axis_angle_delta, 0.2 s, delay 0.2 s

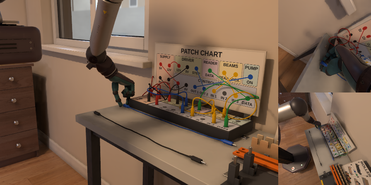R 550 127 19, 1 -17 -98, 100 0 1, 9, tips 15 30 124, 15 64 125, 6 44 74, -10 40 66, -21 40 59. Base. Camera -98 -701 332, 64 73 -25, 75 -66 1

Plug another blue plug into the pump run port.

position: -1.7 0.0 -0.2; gripper: 1.0; thumb: 0.0 0.0 0.0; index: -0.1 0.1 0.0; middle: 0.0 0.0 -0.1; ring: 0.0 0.0 0.0; little: 0.0 0.0 -0.1
